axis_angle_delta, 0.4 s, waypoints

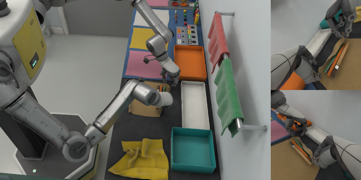R 671 -30 58, -14 28 -95, 95 29 -5, 0, tips 17 44 133, 19 58 135, 7 48 68, -11 46 60. L 718 124 41, 2 -1 -100, -86 52 -2, 18, tips 15 -27 134, 16 -75 135, 7 -47 80, -10 -43 71. Base. Camera 608 -766 1036, -5 64 -77, 100 7 0

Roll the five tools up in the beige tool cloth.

right position: 0.0 0.0 0.0; thumb: 0.2 1.3 -0.5; index: 0.2 -1.4 -0.6; middle: 0.0 -0.1 0.0; ring: 0.0 0.0 0.0
left position: -0.1 -0.1 -0.1; gripper: 1.8; thumb: 0.0 0.0 0.0; index: 0.0 0.0 0.0; middle: 0.0 0.0 0.0; ring: 0.0 0.0 0.0
base: 0.0 0.0 0.0
